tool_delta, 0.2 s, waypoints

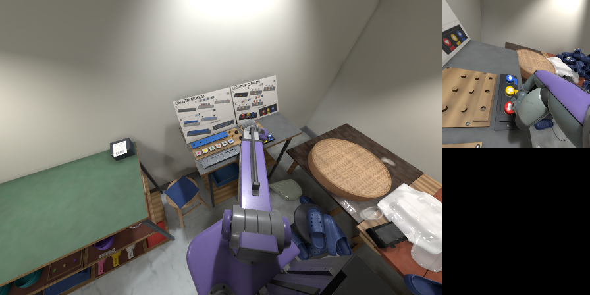R 264 747 712, -2 94 34, 100 0 6, 0, tips 22 45 80, 18 50 119, 6 36 87, -9 31 78, -20 32 71. Base. Head -31 50. Camera 814, 0 77 64, 100 0 0

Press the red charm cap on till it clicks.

R497501508499497500500t499499500i500499500m500500500r500500500l500500500 E500500
